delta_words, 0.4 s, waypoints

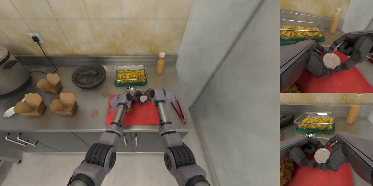R 40 674 486, -57 82 -4, 11 12 99, 34, tips 14 12 125, 23 78 126, 5 44 64, -12 41 57, -27 39 53. L 17 695 489, 71 71 0, 1 0 -100, 25, tips 15 -17 124, 22 -70 126, 5 -45 63, -12 -43 56, -28 -40 51. Base. Head 0 52. Camera 717, 0 78 62, 100 0 0

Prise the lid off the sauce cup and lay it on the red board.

R right 1 up 10 tipnear 2 close 14t502517498i498482496m500501499r500501499l500501499 L right 1 near 1 tipaway 0 close 14t502482497i499516496m500500500r500501501l500501501 B500500500 E497502
